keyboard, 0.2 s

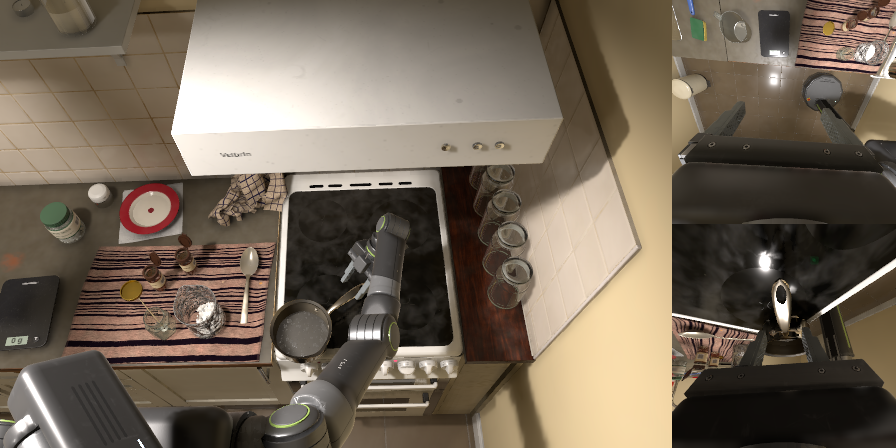R -24 1284 565, -49 79 -36, 59 0 -81, 50. L -903 756 411, 0 100 0, 100 0 1, 110. Camera 2293, -5 86 51, 100 5 0

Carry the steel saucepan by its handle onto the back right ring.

R> a6 f4 s6
